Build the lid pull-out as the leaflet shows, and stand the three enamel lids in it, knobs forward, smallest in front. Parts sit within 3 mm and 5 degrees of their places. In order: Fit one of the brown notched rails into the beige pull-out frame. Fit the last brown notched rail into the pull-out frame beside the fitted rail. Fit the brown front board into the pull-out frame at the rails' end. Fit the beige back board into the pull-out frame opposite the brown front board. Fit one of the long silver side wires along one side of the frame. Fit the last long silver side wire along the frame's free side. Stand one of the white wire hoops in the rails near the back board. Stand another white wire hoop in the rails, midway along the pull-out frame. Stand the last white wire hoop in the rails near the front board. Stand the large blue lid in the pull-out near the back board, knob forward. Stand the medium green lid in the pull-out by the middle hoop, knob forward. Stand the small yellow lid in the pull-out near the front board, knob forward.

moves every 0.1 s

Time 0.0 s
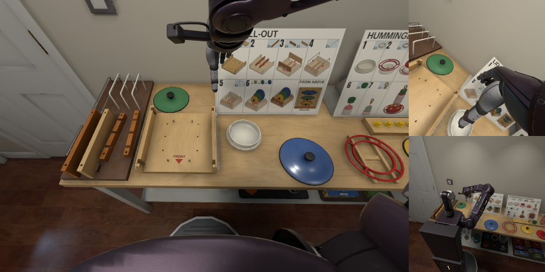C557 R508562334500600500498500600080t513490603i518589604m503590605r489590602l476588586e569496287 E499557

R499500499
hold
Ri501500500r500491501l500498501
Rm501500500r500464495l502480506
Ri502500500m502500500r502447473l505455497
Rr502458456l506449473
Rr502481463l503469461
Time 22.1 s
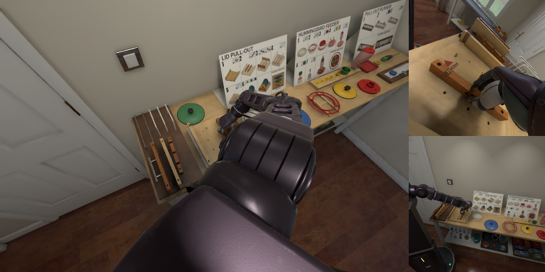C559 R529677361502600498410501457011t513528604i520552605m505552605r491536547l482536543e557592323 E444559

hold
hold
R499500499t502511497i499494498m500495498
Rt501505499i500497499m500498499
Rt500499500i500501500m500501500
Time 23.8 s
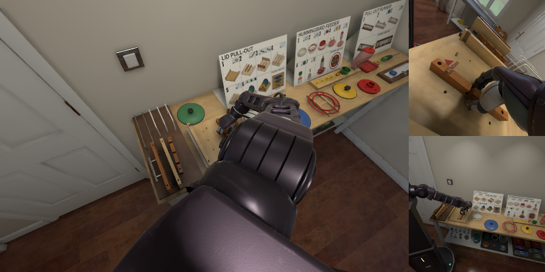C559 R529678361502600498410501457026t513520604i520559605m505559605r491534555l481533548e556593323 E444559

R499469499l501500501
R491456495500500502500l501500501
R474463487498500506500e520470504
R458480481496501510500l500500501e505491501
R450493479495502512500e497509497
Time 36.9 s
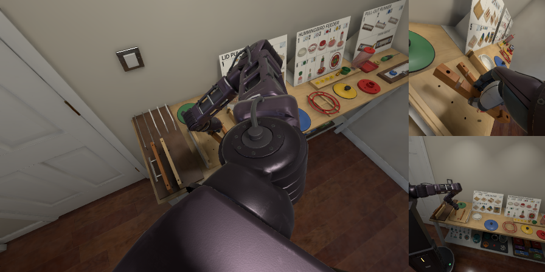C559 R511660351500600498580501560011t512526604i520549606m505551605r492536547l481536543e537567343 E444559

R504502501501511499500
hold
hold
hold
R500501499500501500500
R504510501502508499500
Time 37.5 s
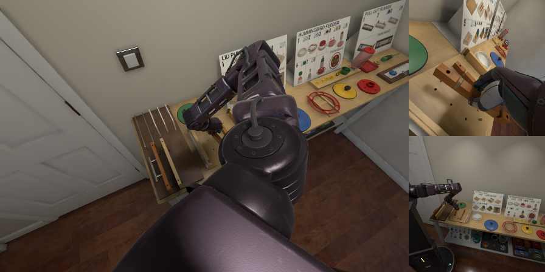C559 R512660351501600498584500555011t512526604i520549606m505551605r492536547l481536543e536567343 E444559

R507519503503515499500
R506525502502512499500
R502526501
R500517499500501500500
hold
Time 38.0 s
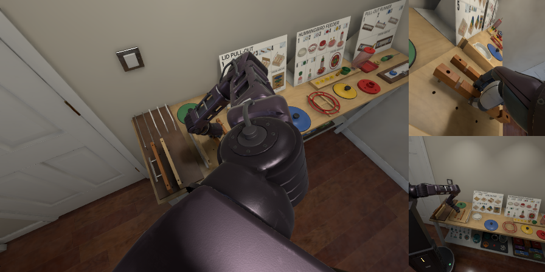C559 R514671352502600500591498542011t512526604i520549606m505551605r492536547l481536543e530574341 E444559

hold
R500499499t503514495m500494497
hold
hold
hold
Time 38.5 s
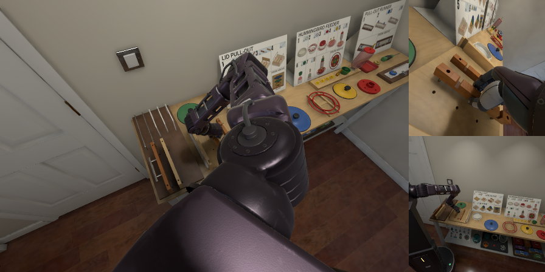C559 R514672352502600500591498542011t513526604i520550606m506550605r492536547l481536543e530574342 E444559

R499500500
R498502501
R498504502500501501500
R499505501
R500504500
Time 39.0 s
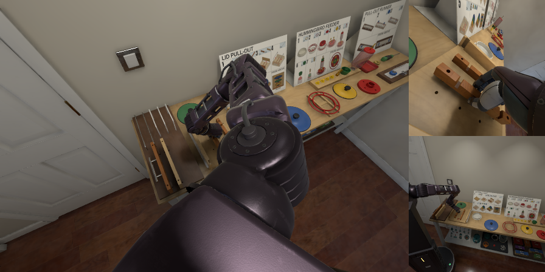C559 R513673353501600500591499541011t513526604i520550606m506550605r492536547l481536543e530575341 E444559

R499504499
R499505499
R500506499
R500498499
hold
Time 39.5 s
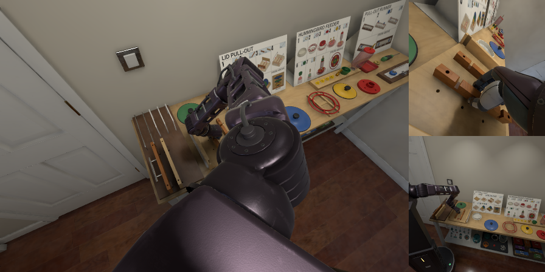C559 R514675353501600500591499541011t513526604i520550606m506550605r492536547l481536543e529577341 E444559

hold
hold
hold
hold
R500493499
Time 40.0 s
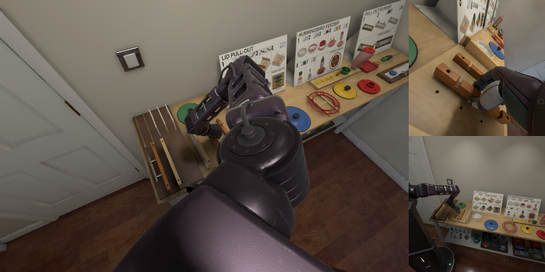C559 R513674353501600500591499541011t513526604i520550606m506550604r492536547l481536543e529576341 E444559

R500488499501501500500
R500490499
hold
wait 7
R500499499
Rt501514496i499493498m499494498
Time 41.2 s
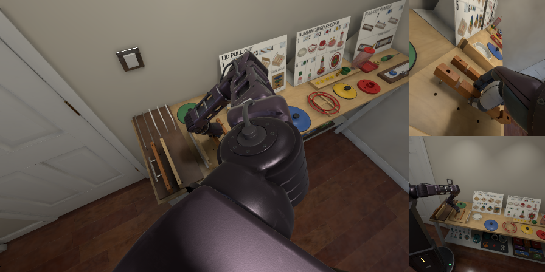C559 R514671353501600501591499541011t513526604i520550606m506550604r492536547l481536543e531574342 E444559

hold
hold
R500500498500499500500
R500502498501498500500
R500505498501498500500e503507497
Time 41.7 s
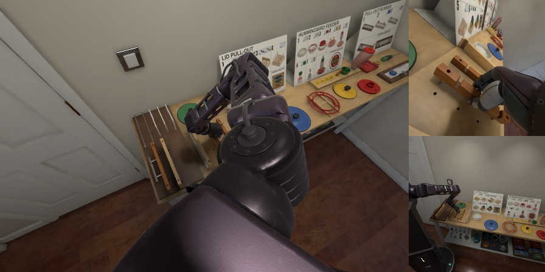C559 R514671353501600501591499542011t513526604i521550606m505550605r492536547l481536543e531575341 E444559

R499505499501498500500
R500505499
R499504499
R500505499
R500505499
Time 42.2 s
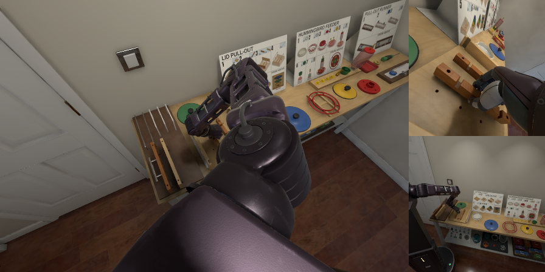C559 R514674353501600502590498543011t513526604i521550606m505550605r492536547l481536543e531577340 E444559

R500506499
R500505499
R500505499
R500504499
hold
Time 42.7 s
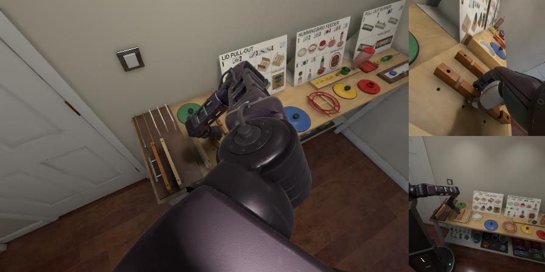C559 R514677353501600502590498543011t513526604i520550606m505550605r492536547l481536543e530579340 E444559

hold
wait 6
Rt501508498i499495499m500496499
Rt500501500i500499500m500499500
Rt500498500i500502500m500502500
R499500499t500497500i500504500m500504500
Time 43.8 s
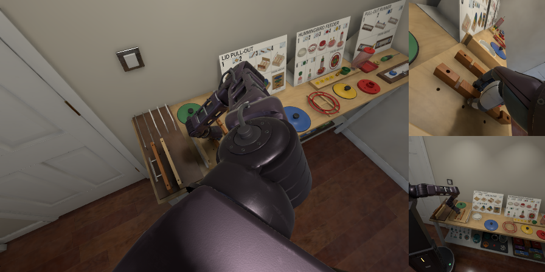C559 R514677353501600502590498543015t513524605i521551606m505552605r492536547l481536543e530579340 E444559

Rt500494500i500510500m500508500r500500501l500499501
Rt500494500i500509499r500499504l501498504
Rt500498500i499505499r500499503l500499503
Rr500499505l501499504
Ri500499500r500499504l500499503
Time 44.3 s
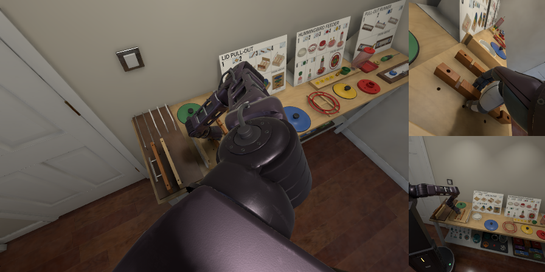C559 R514677353501600502590498543027t513520605i520560605m505559605r492534552l482534547e529579340 E444559

Rr500499504
Rr500500502
Rl501500501
hold
R500498499t500501500
R499485499500499499500i500499500m500499500l500500501
R498467498500498500500
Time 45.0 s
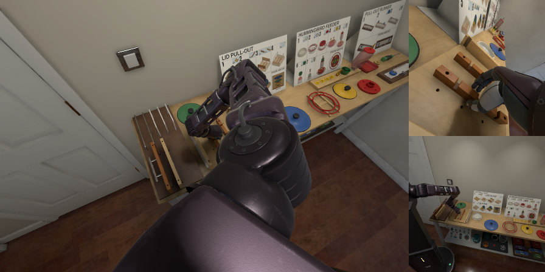C559 R513673353501600502590498544025t513521605i520558605m505558605r492534555l482533550e530578340 E444559

R496459497500491500500
R494461496500483500500e511470507
R492464495500477500500e504466508
R491465495500476500500e502465507
R493470495500480499500e504472504
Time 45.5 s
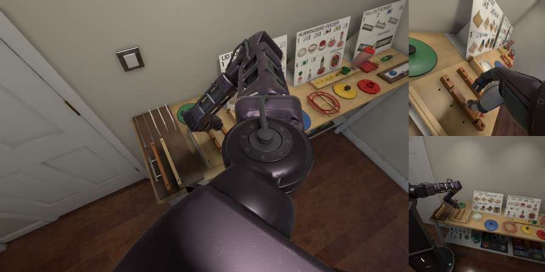C559 R510654351500600502571499570024t513521605i520558605m505558605r492534555l482533550e536563344 E444559

R495477496500485499500e504480502
R497488497500492499500e503489501
R498495498500497500500e500494501
R499499499e501499500
Re502499500
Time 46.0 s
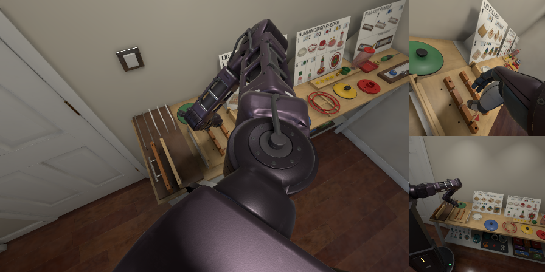C559 R509650351500600502563498577024t513521605i520558605m505558605r492534555l482533550e537557344 E444559

hold
hold
R499501498499499499500
R496502496497496499500
R493503493494492498500
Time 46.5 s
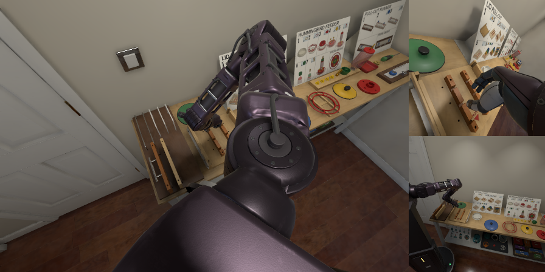C559 R508651350501600499560500580024t513521605i520558605m505558605r492534555l482533550e536557344 E444559

R491504490490488498500e501503499
R488506487488485497500e501503500
R486507484485481497500e500506499
R483507481483478497500e499504500
R481507478482474498500e498504500
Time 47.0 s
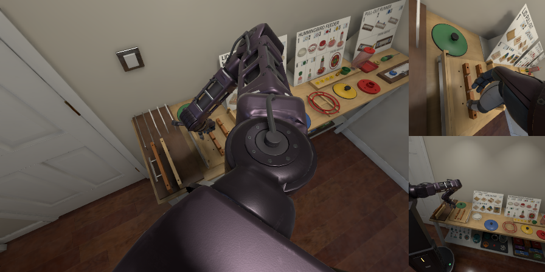C559 R502654341510597476533519592024t513521605i520558605m505558605r492534555l482533550e535559344 E444559

R478506476481470499500e498505500
R476504475481467500500e499508499
R476503475481464502500e500507499
R476502474482462504500e499507499
R474500474483460507500e499509498
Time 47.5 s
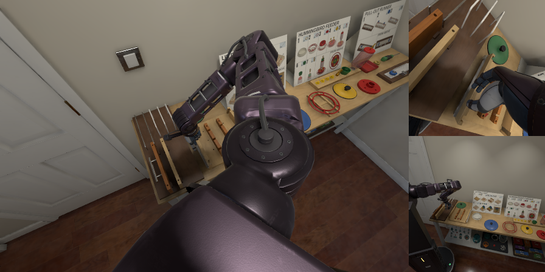C559 R491655328530586459475549584024t513521605i520558605m505558605r492534555l482533550e533562344 E444559

R473499475485459509500e500510498
R473497477487457511500e499509498
R473496479489458513500e499507499
R473494481492459515500e500508498
R473493484495461517500e501508498
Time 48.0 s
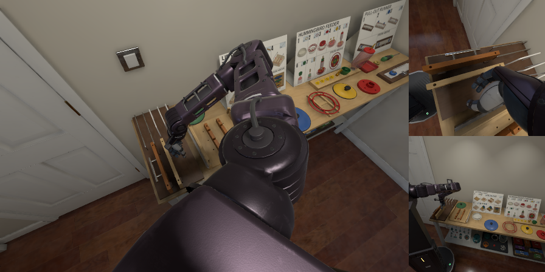C559 R477654318540586469419549532024t513521605i520558605m505558605r492534555l482533550e532567343 E444559

R473492486497463518500e501508498
R474492488499465519500e501508498
R475492490502469519500e501507498
R477492492503472519500e501506498
R479492494504476517500e502506498
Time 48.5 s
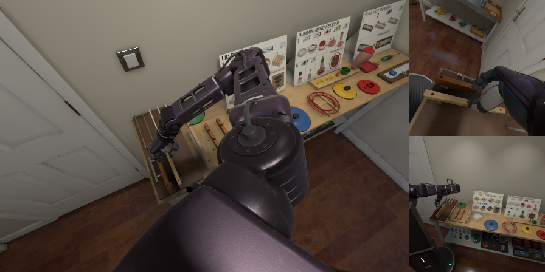C559 R464650314522597488404519480024t513521605i520558605m505558605r492534555l482533550e532571342 E444559

R481492496505479516500e502506498
R483492497505483514500e502505498
R486493497504486512500e501503499
R490495497504490509500e501503499
R492496498503494507500e501502499
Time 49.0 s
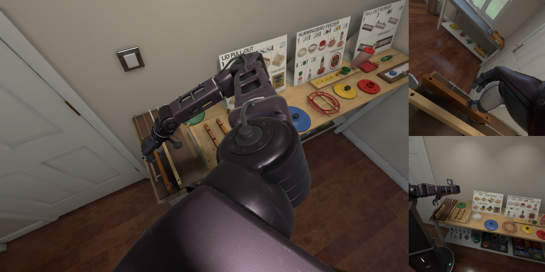C559 R456647313502600499410502457024t513521605i520558605m505558605r492534555l482533550e532574342 E444559

R496498498501497504500e501501499
Re501500500
R500500499
hold
hold
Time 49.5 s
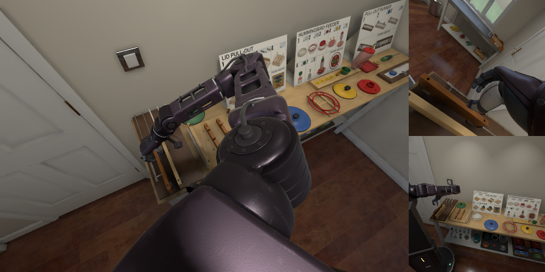C559 R455646313500600499410499456024t513521605i520558605m505558605r492534555l482533550e532574342 E444559

R500517499
R500531499
R500526498
R499510499501500500500
R500501499
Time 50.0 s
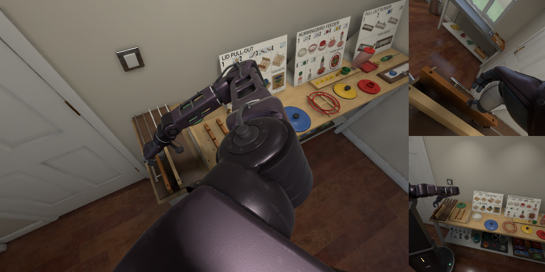C559 R455655313500600500410500455024t513521605i520558605m505558605r492534555l482533550e530578340 E444559

hold
hold
hold
hold
R500509499
R500519498
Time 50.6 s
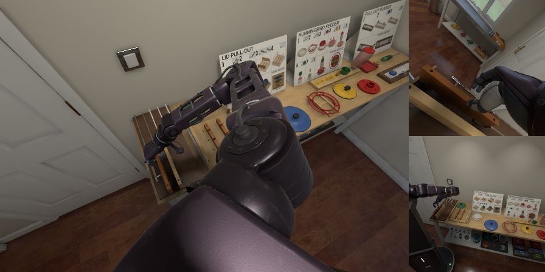C559 R455658313500600500410500456024t513521605i520558605m505558605r492534555l482533550e530579340 E444559

R500525498
R500525499500499500500
R500520499
R500512499500500500500
R500506499
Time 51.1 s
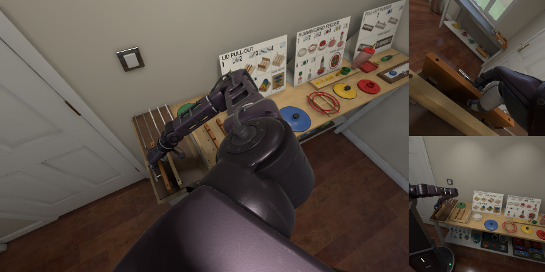C559 R456668313500600500411500455024t513521605i520558605m505558605r492534555l482533550e527584338 E444559

hold
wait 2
Rt500505500i500495500m500495500
hold
Rt500505500i500495500m500495500
Rt500505500i500494500m500495500
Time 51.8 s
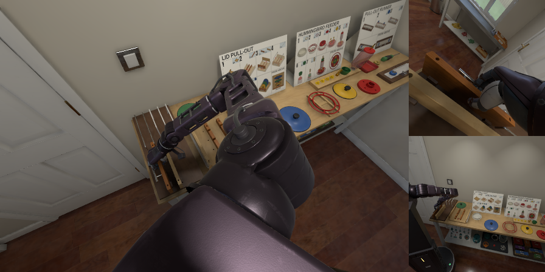C559 R455668313500600500411500455015t513525605i520553605m505553605r492534555l482533550e526584338 E444559

Rt500505500i500495500m500495500
Rt500503500i500498500m500494500
Rt500505498i499497499m500498499
Rt501513495i498494497m500495497r500500498l500500498
Rt502520492i498491496m500492495
Rt502520492i498490496r500500497l501500498
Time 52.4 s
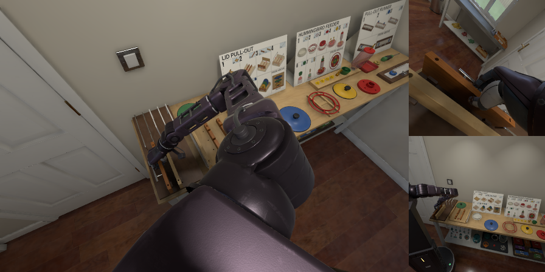C559 R456668313500600500411500455009t513528604i520550605m505550605r492534554l482533549e527584338 E444559

Rt502519493m499491496l501501498
Rr500500498
Rr500500498l500500498
Rr500500498l500500498
hold
R500495499r500500498l500500498
R500477499
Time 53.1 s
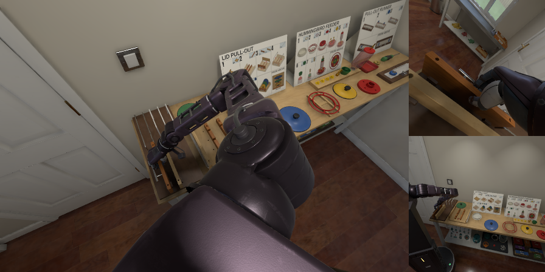C559 R456667313500600500411500455009t513528604i520550605m505550605r492534549l482534544e527584338 E444559

R501457499500499500500
R509450500500495500500r500501499l500501499
R519458502500490500500
R533474506500481499500
R543488509500475499500r499501499l500501499
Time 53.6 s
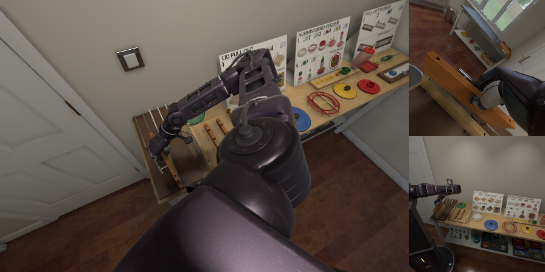C559 R465648315501600500421501439009t513528604i520550605m505550605r492535548l482534543e536571342 E444559

R548495510499472500500
R549497509499471500500
R550497509499470500500
R549498510500471500500
R549499510500471500500
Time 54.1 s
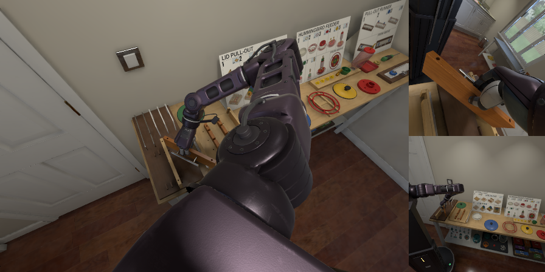C559 R490647321500600500460500408009t513528604i520550605m505550605r491535547l482535543e548564340 E444559

R550501511500471499500
R550503511499471499500
R550505510499471499500
R550505510500471499500
R551505511500471499500
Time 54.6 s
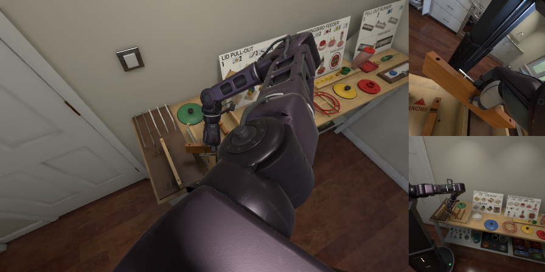C559 R515649327500600500509500400009t513528604i520550605m505550605r491535547l482535543e555560338 E444559

R550505510500470499500
R548506510500472499500
R536509507500479500500
R523511504500487500500
R509508501500494499500
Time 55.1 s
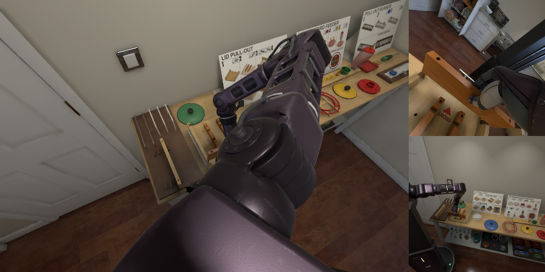C559 R534653331500600499544500410009t513528604i520550605m505550605r491535547l482535543e558558336 E444559

hold
Rt501518493i499491497m500491495r500501499
hold
hold
hold
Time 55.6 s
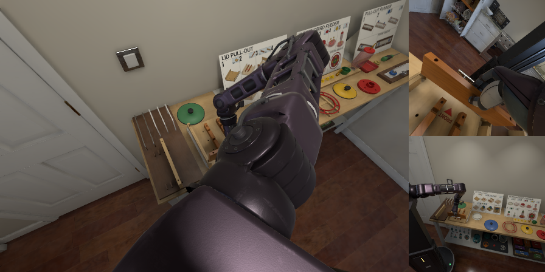C559 R534654331501600499545499411009t513528604i520550605m506550605r491536547l482535542e558558336 E444559

hold
R500500498503499501500
R501502497506499503500
R503503495509498504500
R503504495510499505500
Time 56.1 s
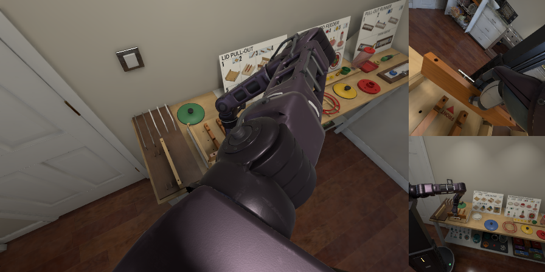C559 R534655331496600509546510412009t513528604i520550605m506550605r491536547l482535542e559557335 E444559

R502504494509500505500
R501504496506500503500
R499504497
R499503498
R500501497
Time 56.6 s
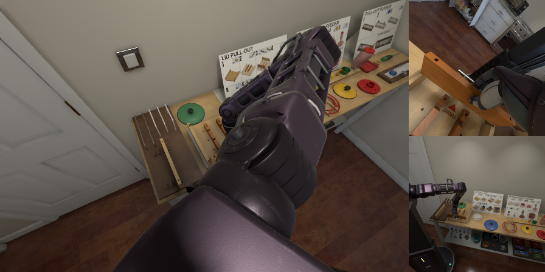C559 R535657330493598516546517413009t513529604i520550605m506550605r491536547l482535542e561556335 E444559

R501500497
R501500496
R500500498498500499500
R498501501495500498500
R496502504493500497500
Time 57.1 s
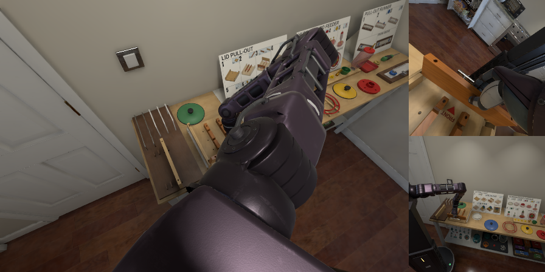C559 R535658329494599511546513412009t513529604i520550605m506550605r491536547l482535542e560557335 E444559

R496503504493500497500
R496504504494500497500
R497504504495500497500
R498504502497500497500
R498504500498500498500
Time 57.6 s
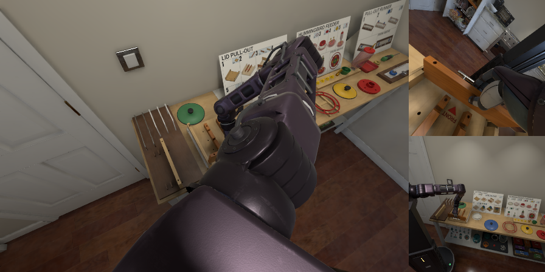C559 R534661331499600502546502411009t513528604i520550605m506550605r491536547l482535542e556562337 E444559

R498505500
R499506500
R499505500500500499500
R499505499499500499500
R499505499t502519493
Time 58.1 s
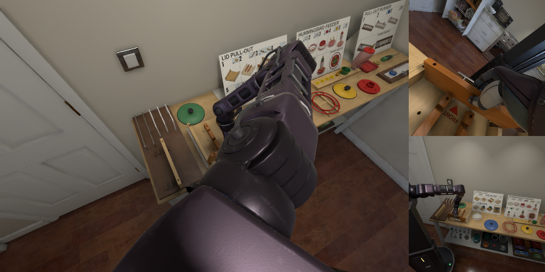C559 R534663331500600500546500411009t513528604i520550605m505549604r491536547l482535542e554564337 E444559

R499499499
R499498500
hold
hold
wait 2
R499491499
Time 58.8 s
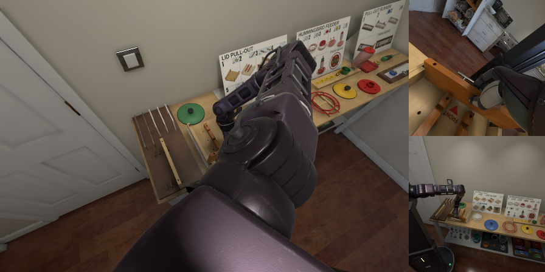C559 R534663331500600500546500411009t513528604i520550605m505550604r491536547l482535542e554564337 E444559

R499484499
R499480499
R499480499
R499483499
R500488499
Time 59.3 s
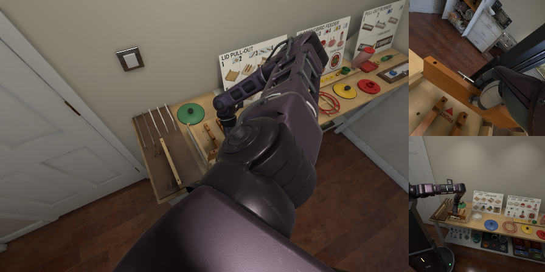C559 R534654331500600501546500411009t513528604i520550605m506550605r491536547l482535542e558559336 E444559

R500494499
R499497500
hold
R499499499
hold
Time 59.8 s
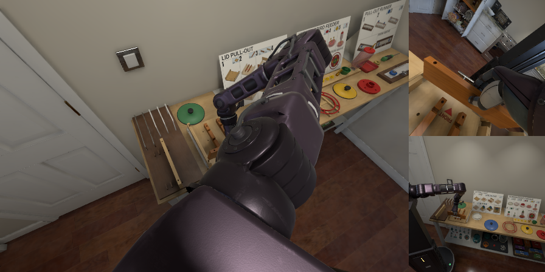C559 R534653331500600501546500411009t513528604i520550605m506550605r491536547l482535542e558558336 E444559

hold
hold
R498499499501500496500m499492497
R497500498503500492500
R497500498504500491500
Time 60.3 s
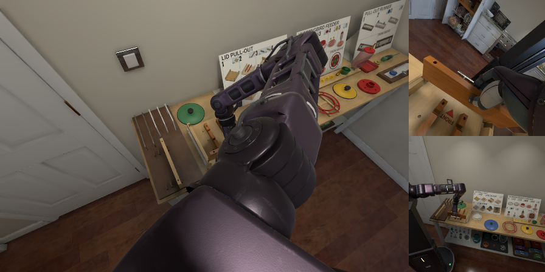C559 R534653331507600503546499411009t513529604i520550605m505550605r491536547l482535542e557559336 E444559

R497501498503500492500
R498503498502500495500
R499505499
hold
hold
